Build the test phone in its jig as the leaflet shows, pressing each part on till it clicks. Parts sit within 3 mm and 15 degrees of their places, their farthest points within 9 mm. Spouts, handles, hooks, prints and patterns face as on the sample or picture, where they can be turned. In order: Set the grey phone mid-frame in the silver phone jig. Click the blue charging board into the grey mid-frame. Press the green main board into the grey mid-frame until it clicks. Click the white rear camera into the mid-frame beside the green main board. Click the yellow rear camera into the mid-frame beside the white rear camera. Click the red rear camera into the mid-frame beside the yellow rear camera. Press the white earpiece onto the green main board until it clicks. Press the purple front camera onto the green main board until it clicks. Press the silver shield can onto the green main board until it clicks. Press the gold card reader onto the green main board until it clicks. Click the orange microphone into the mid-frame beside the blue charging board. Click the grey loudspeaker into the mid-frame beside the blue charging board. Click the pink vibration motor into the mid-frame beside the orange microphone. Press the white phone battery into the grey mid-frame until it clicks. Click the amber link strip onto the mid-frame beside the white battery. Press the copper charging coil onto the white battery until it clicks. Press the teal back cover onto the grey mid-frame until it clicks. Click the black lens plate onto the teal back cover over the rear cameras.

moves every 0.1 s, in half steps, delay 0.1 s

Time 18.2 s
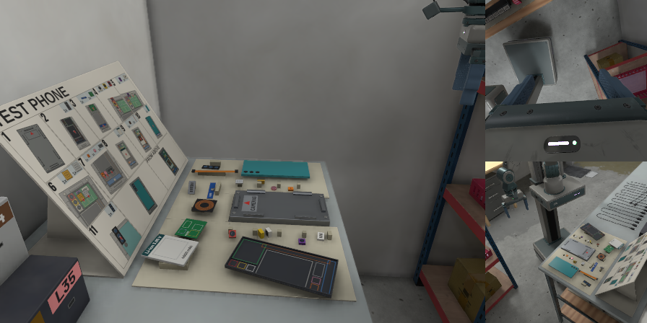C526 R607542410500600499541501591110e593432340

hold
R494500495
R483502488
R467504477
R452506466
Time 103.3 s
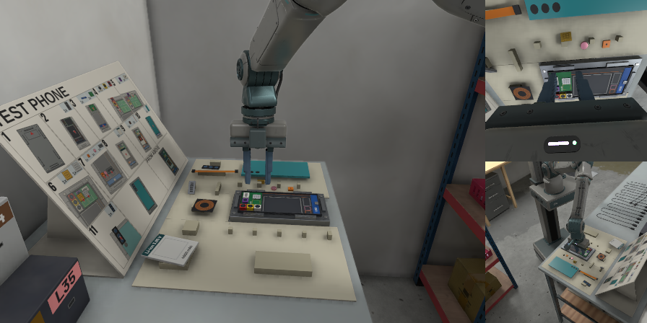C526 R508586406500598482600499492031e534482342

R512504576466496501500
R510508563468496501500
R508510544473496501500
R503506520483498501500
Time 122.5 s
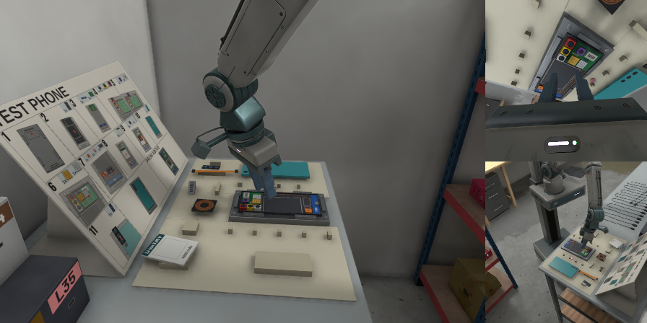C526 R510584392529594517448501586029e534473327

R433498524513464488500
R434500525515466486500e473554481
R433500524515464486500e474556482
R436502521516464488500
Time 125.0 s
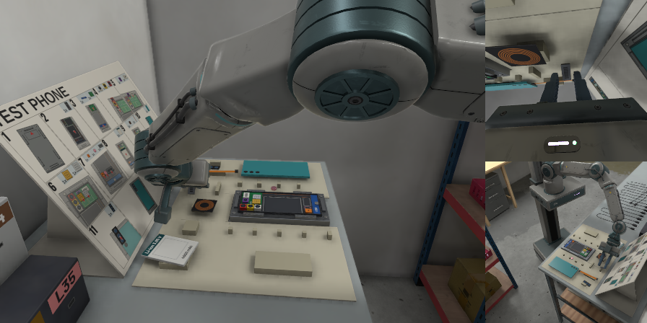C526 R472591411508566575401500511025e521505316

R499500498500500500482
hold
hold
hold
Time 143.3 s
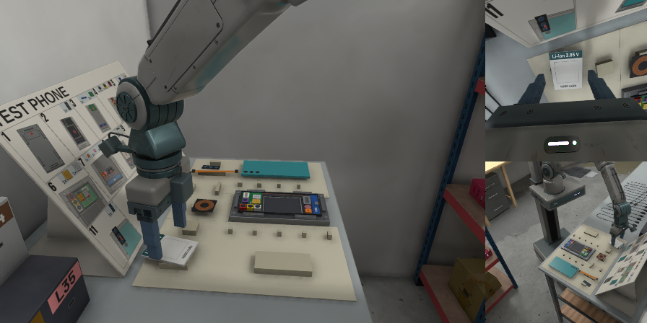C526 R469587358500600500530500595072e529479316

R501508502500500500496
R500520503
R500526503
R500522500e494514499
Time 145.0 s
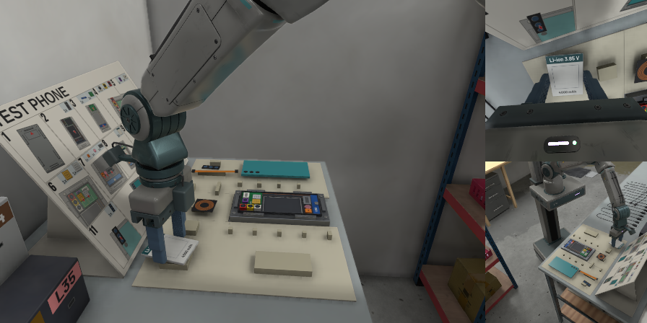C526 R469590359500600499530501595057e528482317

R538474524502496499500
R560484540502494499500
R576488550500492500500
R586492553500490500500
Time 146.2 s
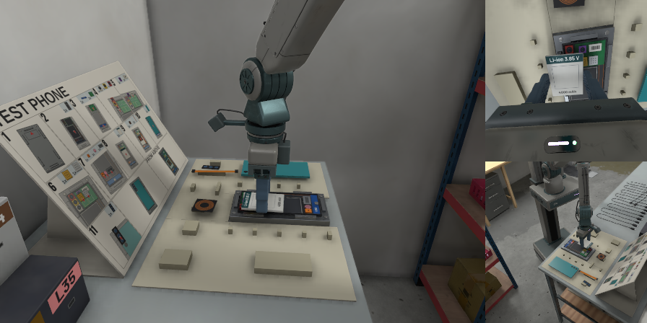C526 R511585386500600499513501599057e544462335

R546514531
R524510515500498500500
hold
hold
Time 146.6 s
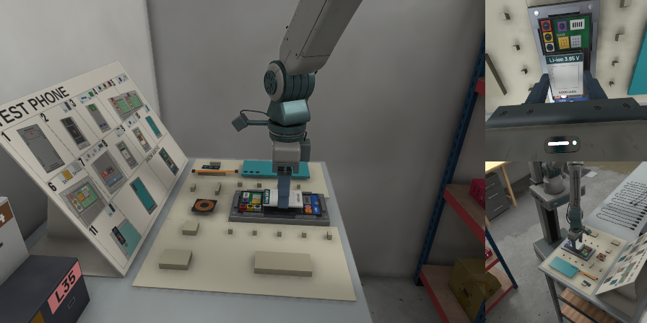C526 R520588391500600499510501599057e548461342

hold
hold
R500508500500498500500
R500516500
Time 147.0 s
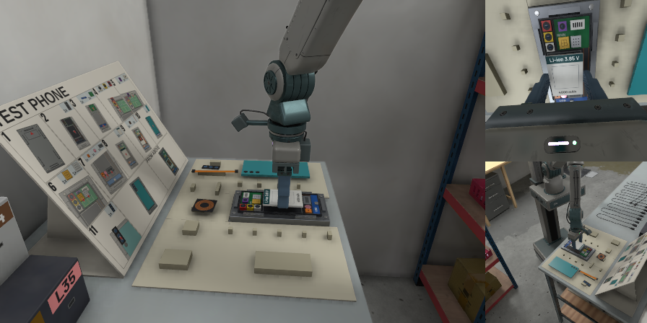C526 R519588391500600499510501599057e548461342

R500520500
R497518500
R499518498
R500518500
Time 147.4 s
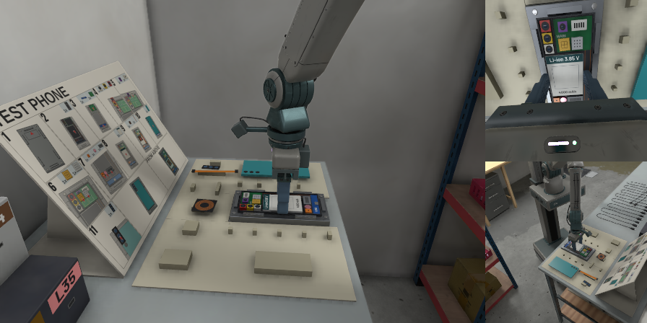C526 R519591391500600499509501600057e547463343

hold
hold
R500508500
R500500500500500500510
R500500500502500499505
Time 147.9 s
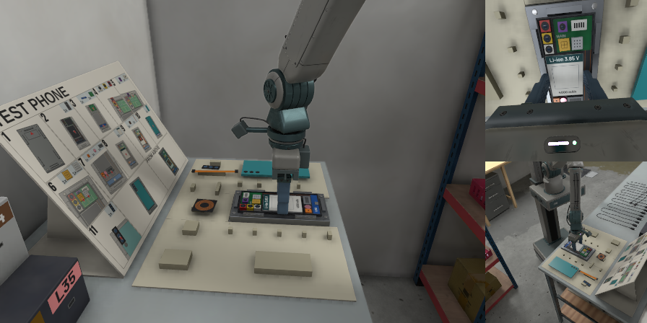C526 R519591391500600499509501600057e547464344

hold
R500500500500500500500
hold
hold
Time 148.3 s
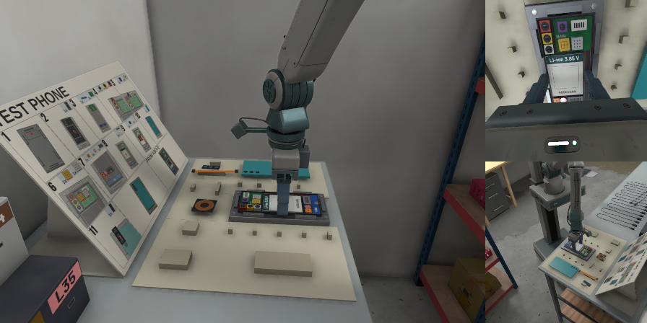C526 R519591391500600500509500600062e547464343

R500488500
R500478503
R487472520500498500500
R473476541500498500462e491514504
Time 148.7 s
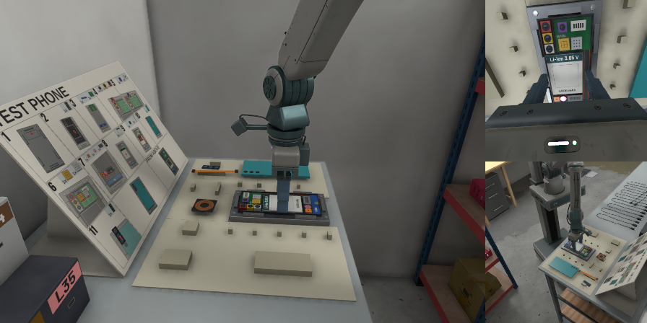C526 R519589391500600500509500600062e547462343

R456480568500496500500
R446484584502496499500
R439490594502496499500
R438496597500496500500
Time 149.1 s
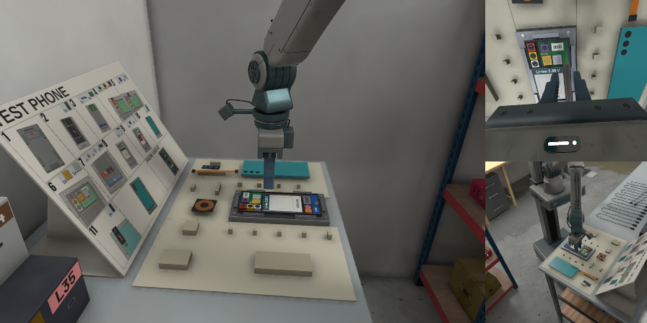C526 R511585403500600500507500600024e545468346

R438504597500496500500
R440510593500496500500
R450516573
R464514552501498502500
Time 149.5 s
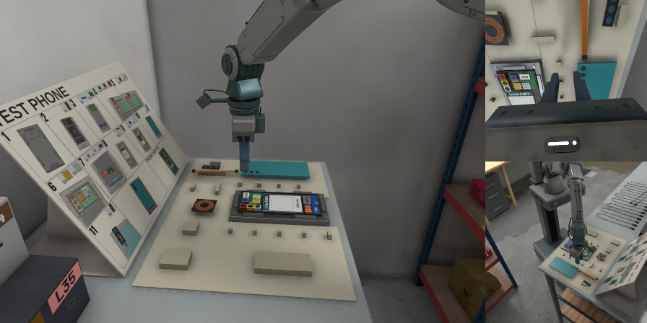C526 R499585422501600499504501600024e542485358

R483506528
R493502510
hold
hold
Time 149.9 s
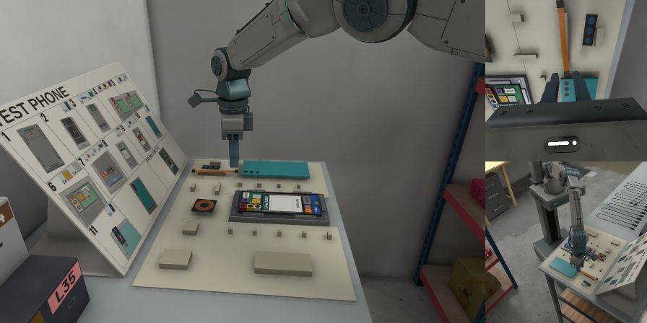C526 R495587429501600500504500600024e543495363

hold
R500514500500500500496
R501528502
R501532502498500501500
R500520500
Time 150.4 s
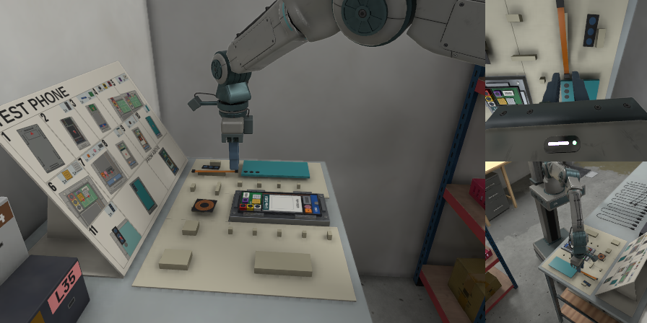C526 R495590429501600500504500600020e542497364

hold
hold
hold
R500500500500500500480
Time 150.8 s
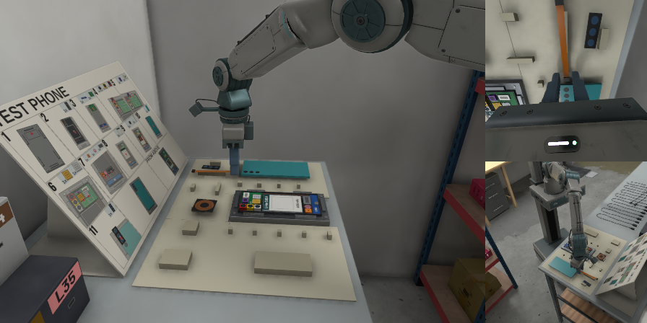C526 R495592429500600499504501600020e543498364

hold
hold
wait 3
R500484500
R503468498
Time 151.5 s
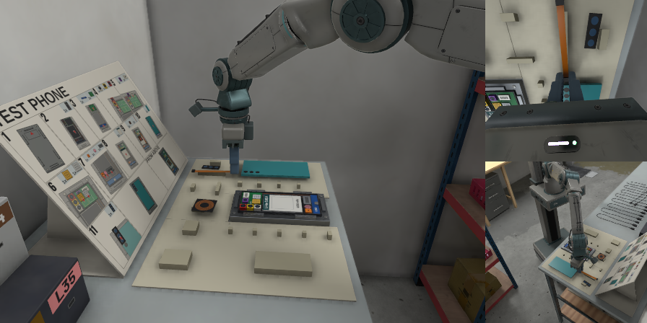C526 R495592429500600499504501600009e542499364

R516462488
R535472473500502500500
R556482458e503418460
R572486446500504500500e507412457
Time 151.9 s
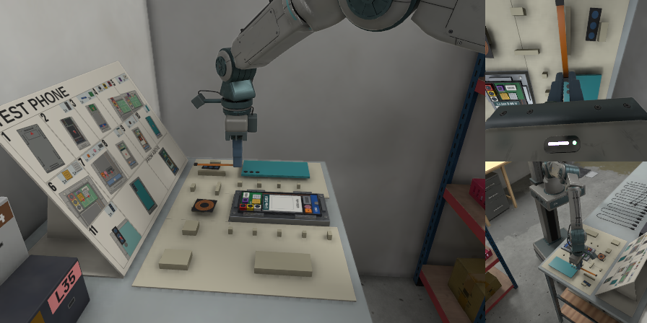C526 R498587427500600499504501600009e543490362

R580490440
R581494438499504498500
R581498438499504498500
R580504440
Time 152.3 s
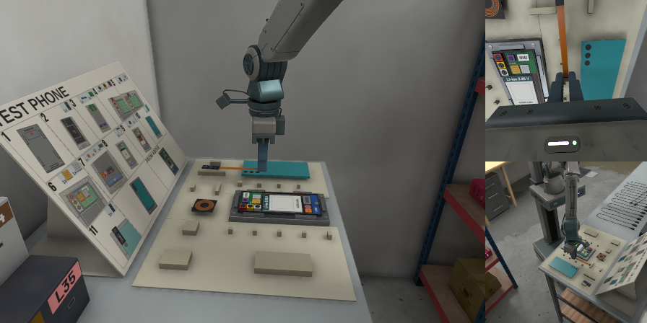C526 R513584415499600500506500600009e546473354

R580508440500504500500
R578510441
R564512452
R545514466499502498500
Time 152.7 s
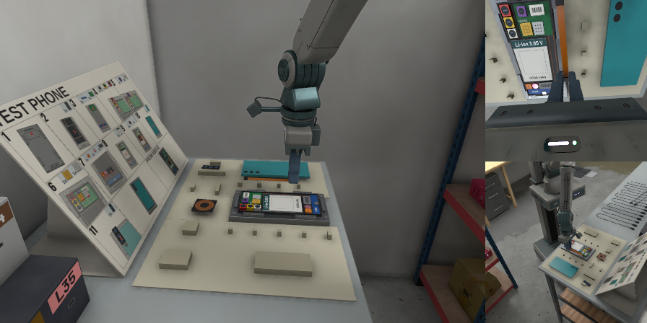C526 R528586403499600500509500600009e553461350

R522510483
hold
hold
hold
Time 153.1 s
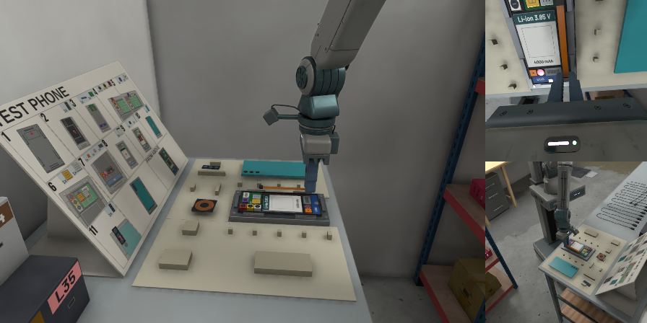C526 R534587399500600499510501600009e555459349

hold
R500508500
R500516500
R500518500
R500510500
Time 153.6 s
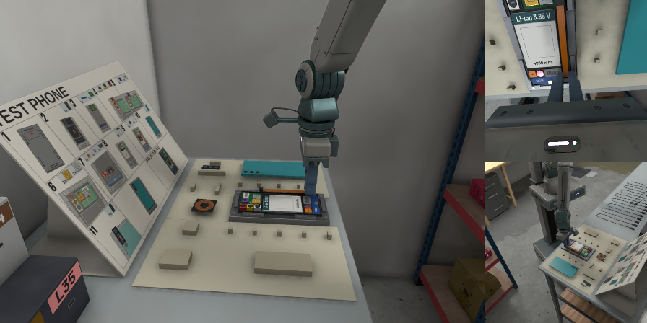C526 R534589399500600499510501600009e554460350

R500504500
R500502500502500499510
R500500500502500499505
R500500500
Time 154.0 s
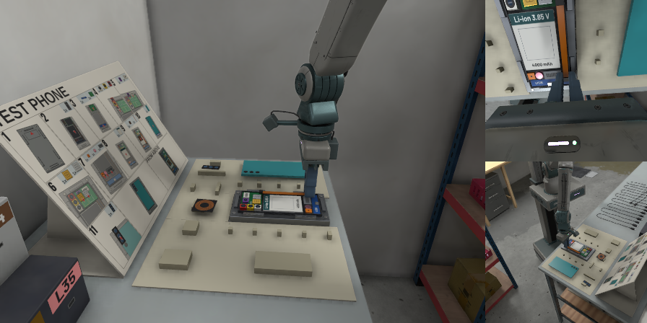C526 R534590399500600500510500600019e554461350

hold
hold
hold
R500490500
R497484500
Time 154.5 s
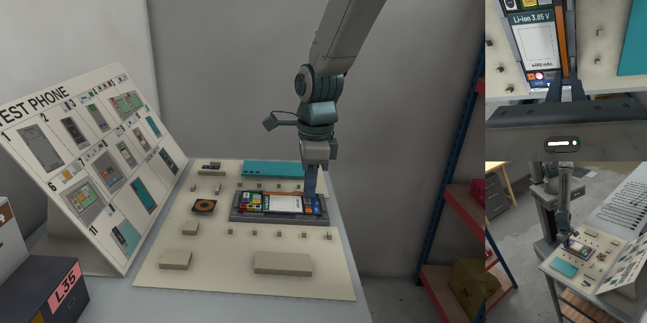C526 R534590399500600500510500600014e553461350

R477488503
R453498508e477518490
R438504512e470528490
R443504511e471528492
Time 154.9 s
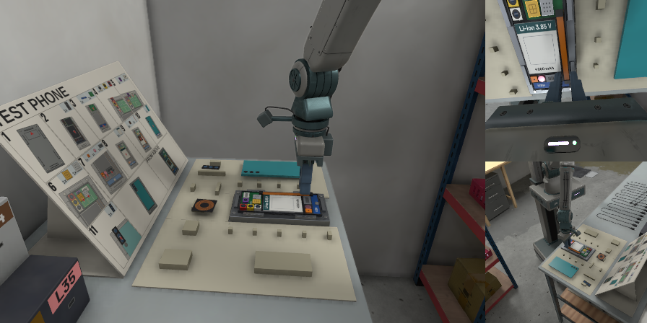C526 R530588399500600500510500600014e552461349

R463500508e482516496
Re494506499
R497500500
R502500499500500503486
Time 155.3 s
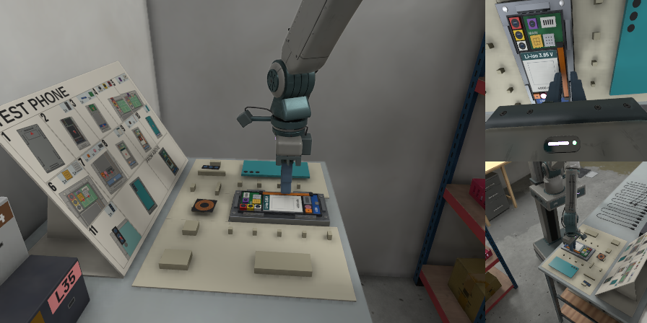C526 R522589401501600500510500600014e548465348

hold
R501500502500500500500
hold
hold
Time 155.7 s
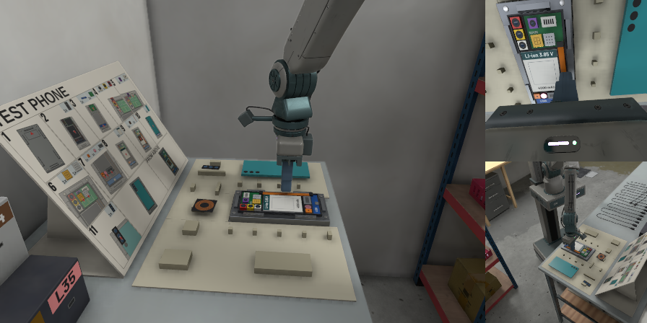C526 R522589401500600500510500600000e549465348

R500504500
R500510500
R500516500
R500516500
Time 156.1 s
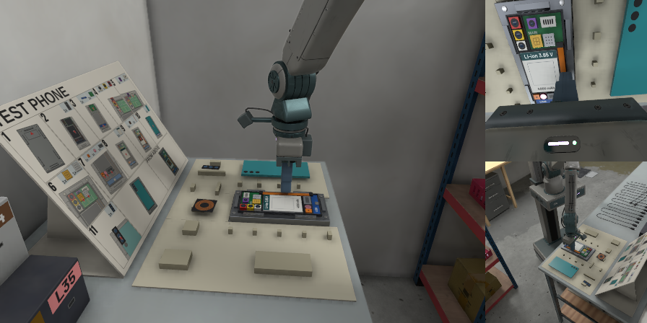C526 R522590401500600500510500600000e548465348

R500516500
R500520500
hold
hold
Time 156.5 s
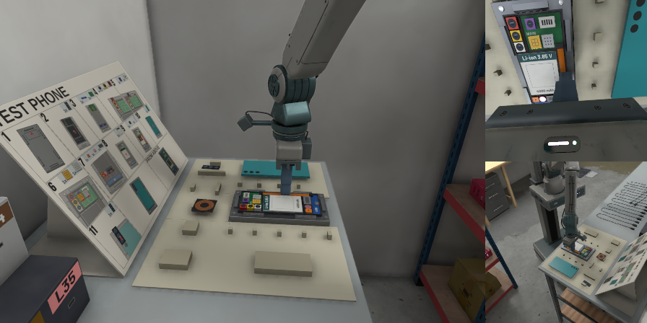C526 R522591401500600500510500600000e548466349

hold
R502498499
R496480498
R478470494
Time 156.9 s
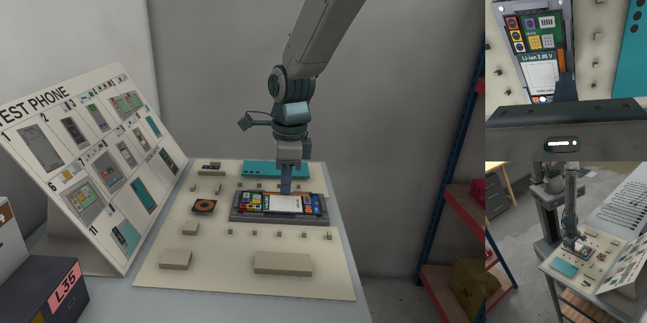C526 R522591401500600500510500600000e548466349

R454468489500502500540
R425478484500504500540
R403484481500504500540e459528466
R392492477500504500519
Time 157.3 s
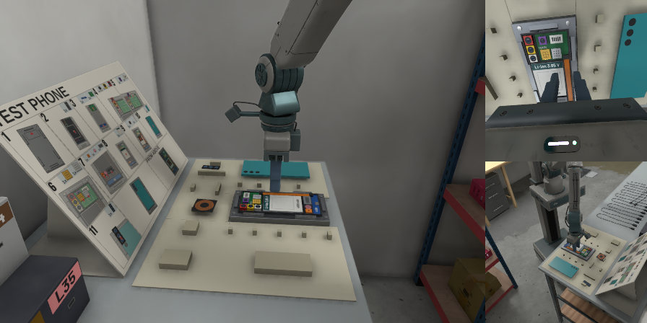C526 R514586399500600500511500599039e546466345

R392496477500504500500
R393506478500506500500
R397510480500506500500
R415516481
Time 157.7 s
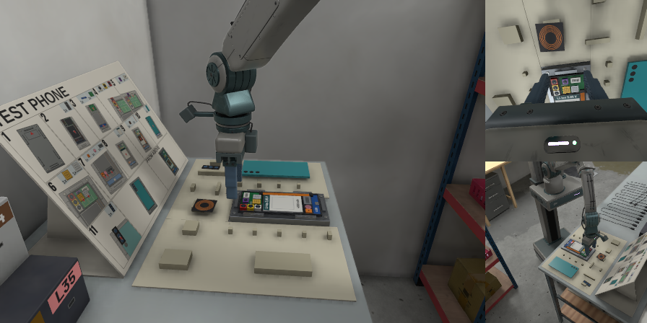C526 R493585395501600500514500599058e537475339

R440514488
R471508495501502502500
hold
R500500500
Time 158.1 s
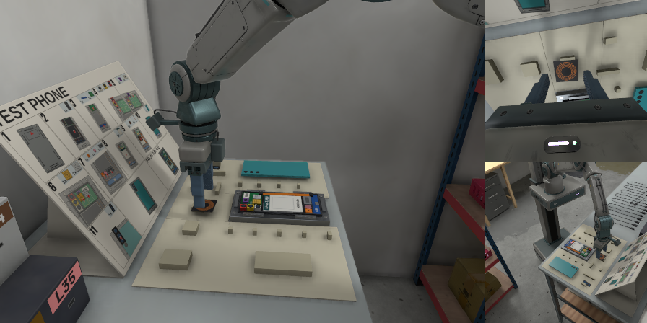C526 R480587392501600500516500599058e532484338

hold
hold
R501516502500500500496
R501528502498500501500
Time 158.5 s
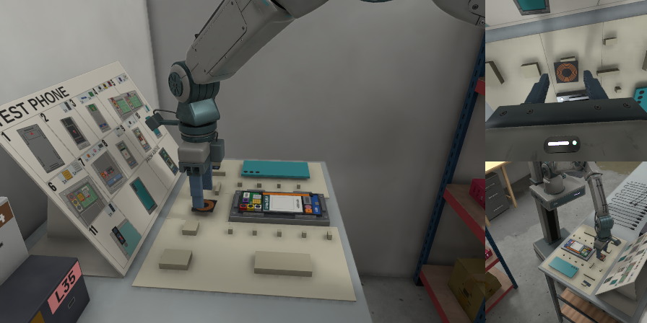C526 R480588392501600500517500599058e532483338

R501532502
R501520502
hold
hold
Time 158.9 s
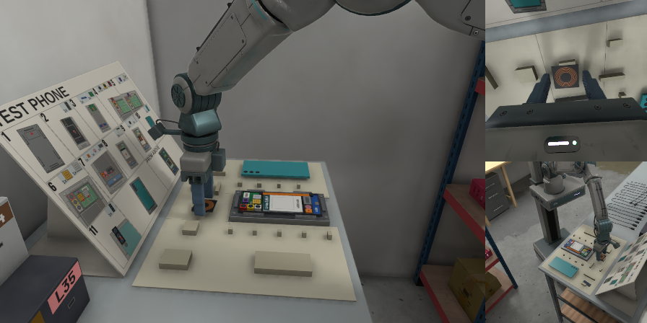C526 R480593392500600499517501599054e532486340

R500500500
R500500500500500500485
hold
hold
hold
